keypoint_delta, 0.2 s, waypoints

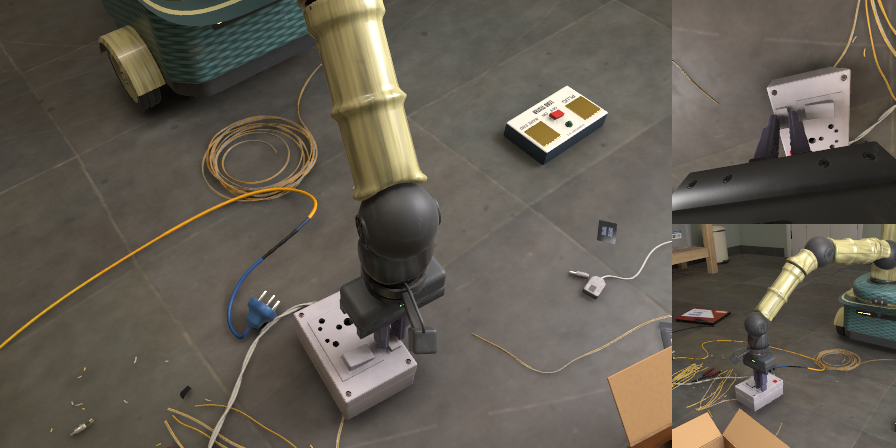R 36 699 365, -1 100 -1, -87 -1 -49, 14. Camera 776, -3 79 61, 100 4 0

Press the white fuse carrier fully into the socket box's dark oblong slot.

R500511501486500493511501508
